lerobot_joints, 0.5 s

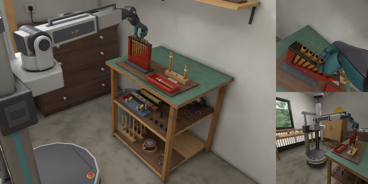R joints -6 92 174 -6 -56 11, 806 86 229, 0 1 -100, 100 -5 0, 11, tips 16 35 120, 24 62 122, 6 60 121, -8 30 74, -17 31 65. Torso joints 641. Base. Camera -367 -1175 828, 58 63 -52, 75 -67 4
{"j1.pos": -6.5, "j2.pos": 92.3, "j3.pos": 173.8, "j4.pos": -5.9, "j5.pos": -56.1, "j6.pos": 11.0, "grip.pos": 12, "thumb_x.pos": 15.5, "thumb_y.pos": 35.0, "thumb_z.pos": 120.1, "index_x.pos": 23.5, "index_y.pos": 62.3, "index_z.pos": 122.3, "middle_x.pos": 6.0, "middle_y.pos": 60.2, "middle_z.pos": 121.1, "ring_x.pos": -8.1, "ring_y.pos": 30.3, "ring_z.pos": 73.8, "little_x.pos": -16.9, "little_y.pos": 31.1, "little_z.pos": 65.3, "t1.pos": 640.6, "forward.pos": 0.0, "left.pos": 0.0, "turn_left.pos": 0.0}

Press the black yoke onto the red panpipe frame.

{"j1.pos": -6.5, "j2.pos": 93.5, "j3.pos": 174.0, "j4.pos": -6.1, "j5.pos": -57.8, "j6.pos": 10.8, "grip.pos": 13, "thumb_x.pos": 15.4, "thumb_y.pos": 34.4, "thumb_z.pos": 119.9, "index_x.pos": 23.2, "index_y.pos": 63.1, "index_z.pos": 122.4, "middle_x.pos": 6.0, "middle_y.pos": 61.0, "middle_z.pos": 121.0, "ring_x.pos": -8.0, "ring_y.pos": 30.1, "ring_z.pos": 73.2, "little_x.pos": -16.5, "little_y.pos": 31.0, "little_z.pos": 64.0, "t1.pos": 639.5, "forward.pos": 0.0, "left.pos": 0.0, "turn_left.pos": 0.0}
